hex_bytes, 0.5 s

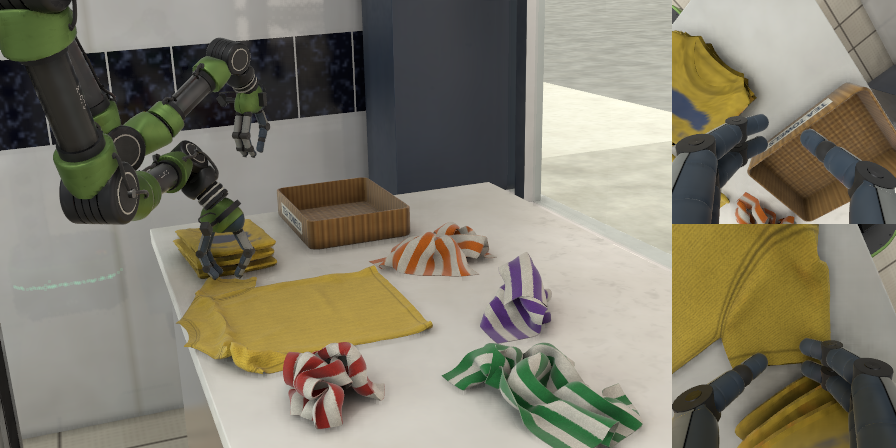R -255 613 1645, 0 100 0, -98 0 22, 30, tips 0 -24 145, 12 23 147, -12 23 146. L -216 434 1978, 0 100 0, 47 0 88, 30, tips 0 24 145, 12 -23 147, -12 -22 147. Base. Camera 644, -2 30 95, 100 5 0

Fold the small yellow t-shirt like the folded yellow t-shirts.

80A7FE85B800800800C2D800800800800800800800800800800800800800800800C27800800800800800800800800800800800800
